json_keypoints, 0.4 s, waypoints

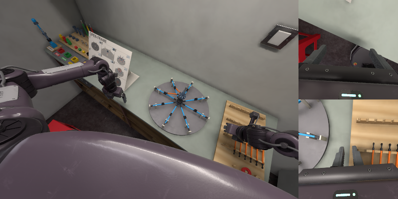R 404 -358 869, 45 -4 -89, -9 -100 0, 20. L 435 332 829, 0 0 -100, 0 -100 0, 110. Base. Camera 119 17 1482, 49 13 -86, 26 -96 0
{"right": {"points": [350.3, -353.2, 975.7, 406.0, -337.9, 868.7, 402.5, -377.5, 868.6]}, "left": {"points": [435.5, 332.2, 948.8, 435.4, 267.1, 828.8, 435.4, 397.1, 828.7]}, "base": [0.0, 0.0, 0.000]}

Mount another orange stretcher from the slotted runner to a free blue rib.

{"right": {"points": [293.5, -415.6, 934.1, 363.2, -411.0, 834.5, 354.5, -449.8, 834.6]}, "left": {"points": [435.5, 332.4, 948.7, 435.5, 267.2, 828.8, 435.5, 397.2, 828.6]}}
